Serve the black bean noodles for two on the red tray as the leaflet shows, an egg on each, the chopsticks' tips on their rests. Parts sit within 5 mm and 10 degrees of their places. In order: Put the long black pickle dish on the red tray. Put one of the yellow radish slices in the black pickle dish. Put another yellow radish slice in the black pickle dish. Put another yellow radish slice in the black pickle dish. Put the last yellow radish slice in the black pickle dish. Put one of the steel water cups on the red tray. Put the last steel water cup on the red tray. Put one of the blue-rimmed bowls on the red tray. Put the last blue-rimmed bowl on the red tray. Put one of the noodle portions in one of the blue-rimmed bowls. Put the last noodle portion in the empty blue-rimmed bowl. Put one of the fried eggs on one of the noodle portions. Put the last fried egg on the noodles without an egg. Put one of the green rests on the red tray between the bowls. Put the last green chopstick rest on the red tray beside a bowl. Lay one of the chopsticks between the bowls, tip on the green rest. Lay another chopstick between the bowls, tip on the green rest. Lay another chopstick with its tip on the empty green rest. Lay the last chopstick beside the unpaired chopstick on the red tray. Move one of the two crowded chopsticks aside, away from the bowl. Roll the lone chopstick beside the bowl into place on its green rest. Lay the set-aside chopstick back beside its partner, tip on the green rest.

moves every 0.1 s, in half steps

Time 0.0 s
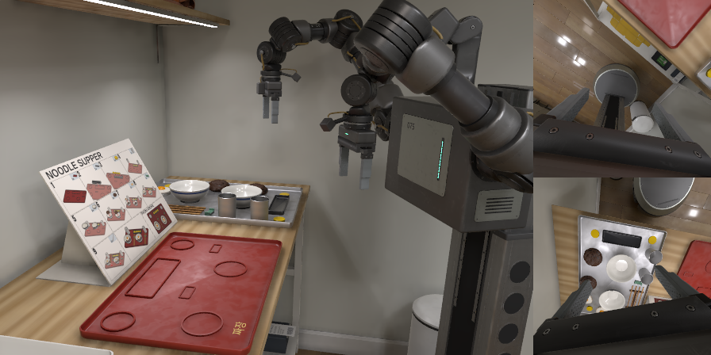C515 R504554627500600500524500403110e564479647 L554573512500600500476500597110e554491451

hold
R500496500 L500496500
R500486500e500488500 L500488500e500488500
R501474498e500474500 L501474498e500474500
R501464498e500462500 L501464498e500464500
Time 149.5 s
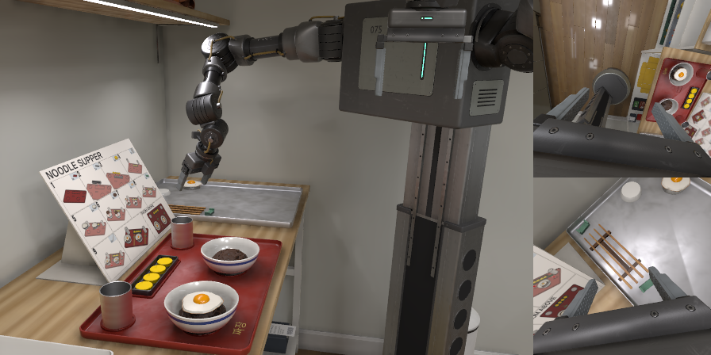C515 R441604601462585535568500573090e464500618 L562515434500600500403500523110e610433396

R480498613500524500500
R480498613500524500500
R480500613500524500500
R480500613501524503500
R481498611502524501500
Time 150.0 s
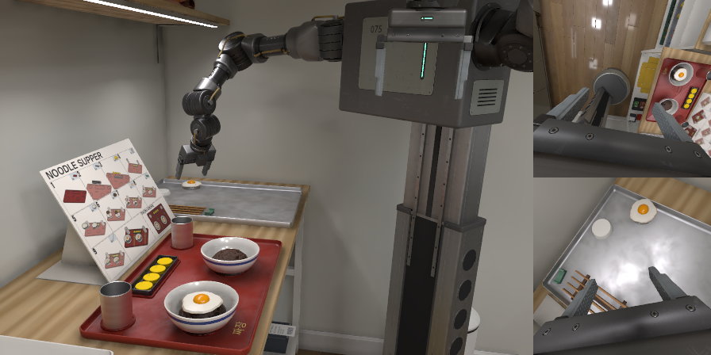C515 R435604632471585543583500556090e476498637 L562515434500600500403500523110e610433396

R481498611500522500500
R480500613500522500500
R481502611500524500500
R482504610500524500500
R481514609501522503500
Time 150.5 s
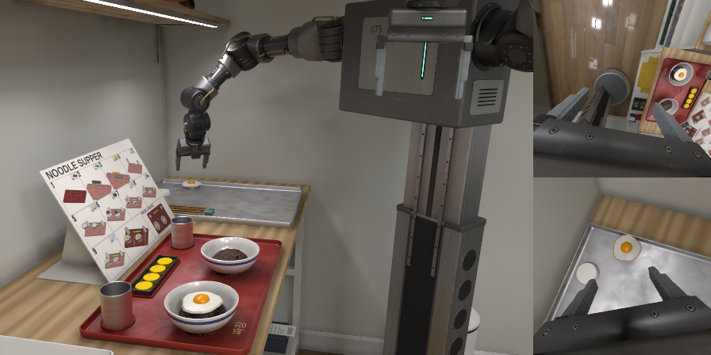C515 R430605662481585548593500537090e481498643 L562515434500600500403500523110e610433396

R482524607501522503500
R485540590500520500500
R488552568500514500500
R491552540500508500500
R498542515
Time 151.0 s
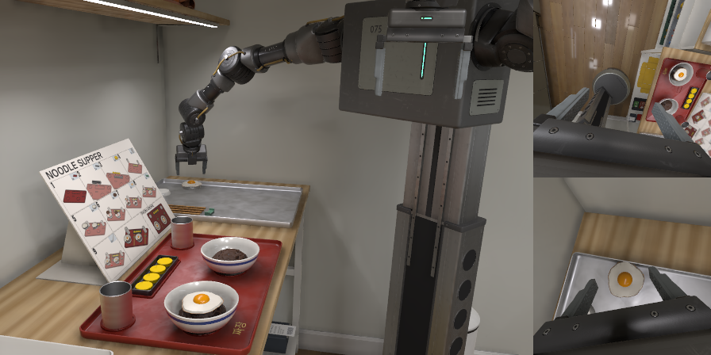C515 R427616681488586550597500524090e476509635 L561515434500600500403500523110e610433396

R502524501
hold
R501500498
hold
R500504500
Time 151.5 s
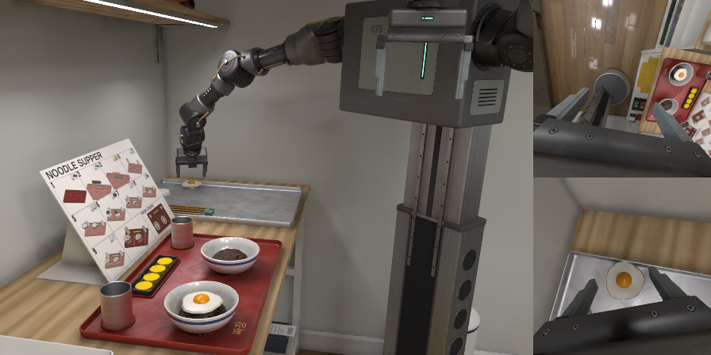C515 R427618681487585550597500524090e476512633 L562515434500600500403500523110e610433396

R500518500
R497530501
R499532502
R500528500
R503518499
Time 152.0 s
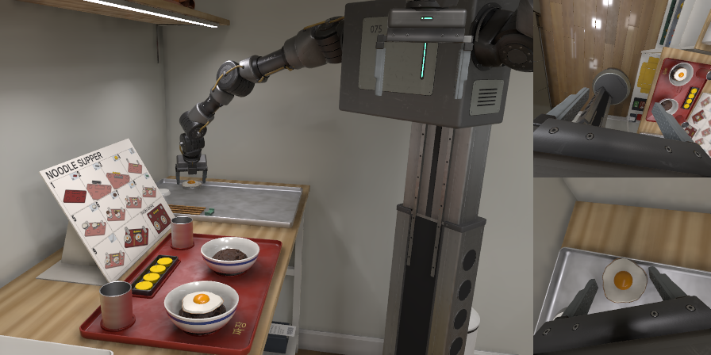C515 R427625681488586550597500524090e475520629 L562515434500600500403500523110e610433396

R500508500502500501500
R500502500
hold
hold
R500500500500500500482
hold
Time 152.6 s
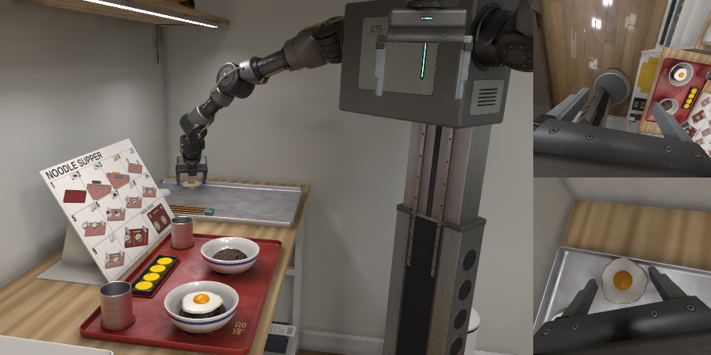C515 R427626681487585551597500524089e475522628 L562515434500600500403500523110e610433396

hold
hold
hold
R500500500500502500496
hold
R500500500500500500500
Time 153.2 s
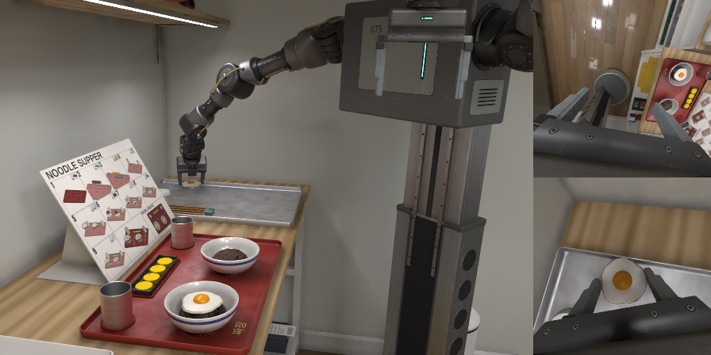C515 R427626681488585551597500523075e475522627 L562515434500600500403500523110e610433396

hold
R500498500
R501484498
R501464498
R505440489500496500500
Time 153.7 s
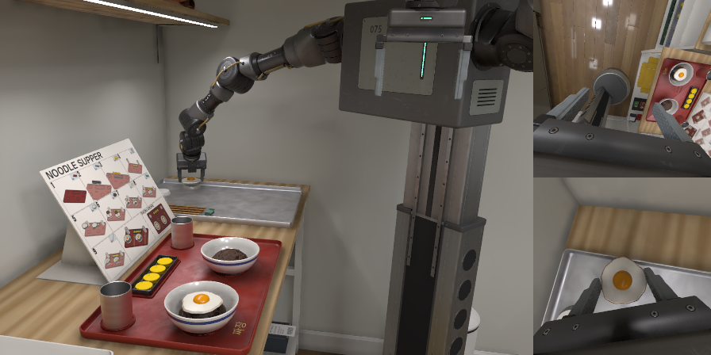C515 R427621681487585551597500524075e475517630 L561515434500600500403500523110e610433396

R509424475500492500500
R516422449498484499500
R522434424498476499500
R526454407500468500500
R526474396500466500500
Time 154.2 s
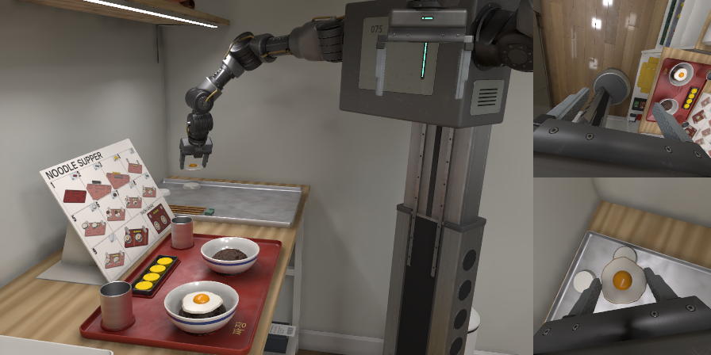C515 R431605666478585548591500540075e484498646 L562515434500600500403500523110e610433396

R528488390500464500500
R529496391500464500500
R530502389501464498500
R531502387499464497500
R532500390498466499500
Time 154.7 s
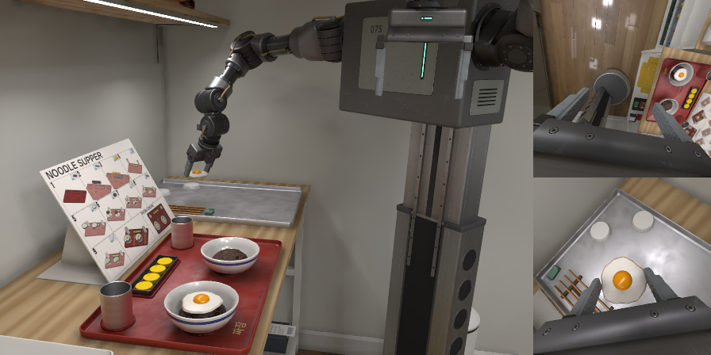C515 R440603633463585537571500571075e485497647 L562515434500600500403500523110e610433396

R532500390500466500500
R530502389500464500500e468512465
R531502387500464500500e460514458
R531500387500464500500e457516452
R532500390500464500500e457520444
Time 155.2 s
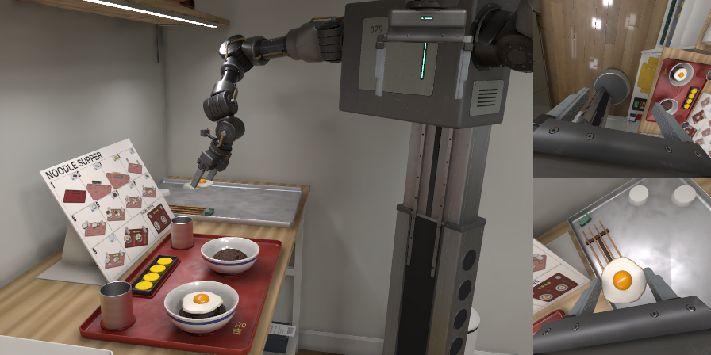C515 R449603604453585523544500590075e476501637 L562515434500600500403500523110e610433396

R533500388498466499500e455522433
R533500388500464500500e452526422
R533500388500464500500e453526411
R533502388500464500500
R533500388500466500500
